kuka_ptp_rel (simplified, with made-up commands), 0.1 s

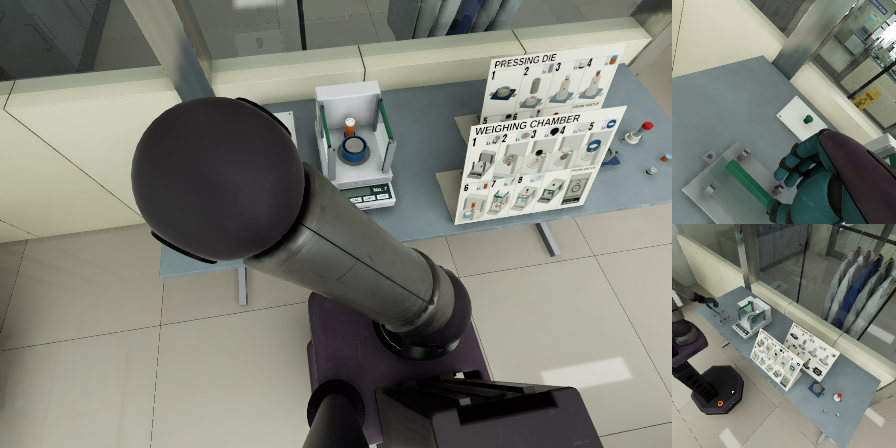R joints -74 36 -28 123 62 -12 -20, 392 293 173, 4 1 -100, 98 19 4, 21, tips 15 29 124, 21 64 126, 4 65 126, -13 65 121, -27 68 110. Torso joints 783. Base. Camera 1 146 846, 42 -7 -90, -16 -99 0

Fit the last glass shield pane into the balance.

PTP_REL {A1 1.09, A2 0.39, A3 1.34, A4 -0.05, A5 -1.13, A6 -0.81, A7 1.08}
GRIP(20.8)
